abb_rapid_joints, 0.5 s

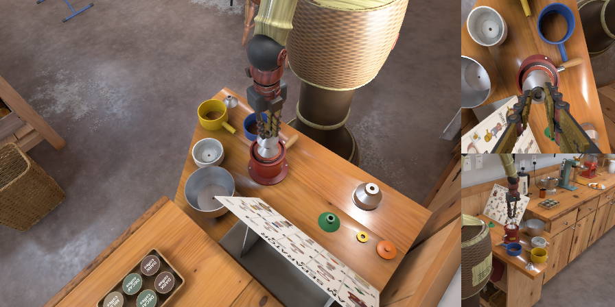R joints 96 28 33 89 0 30 -65, -29 -566 216, 0 0 -100, 51 86 0, 22. Torso joints 410. Base. Camera 209 -1047 921, -35 43 -83, 87 49 -11
MoveAbsJ [96.1,27.9,32.7,89.2,0.3,29.8,-65.4], vmax, fine, tool0;
g_MoveTo 21.8;
Set_torso [409.9];
Set_base [0.0,0.0,0.0];

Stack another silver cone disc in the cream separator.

MoveAbsJ [96.1,30.8,33.7,87.8,0.3,27.4,-65.4], vmax, fine, tool0;
g_MoveTo 16.0;
Set_base [0.1,0.0,0.0];
